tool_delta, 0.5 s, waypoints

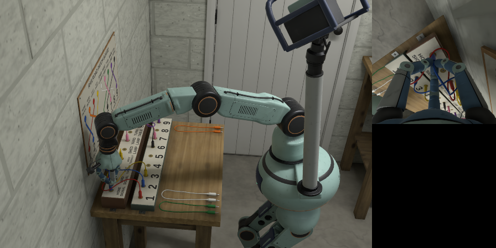R -261 1142 1252, -2 100 1, -41 -2 91, 1, tips 0 -10 146, 6 6 146, -5 4 144. Base. Camera 1239, 1 57 82, 100 -2 0

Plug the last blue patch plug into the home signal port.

R500499506500500500499t500512494i486489490m512492491 B500500500
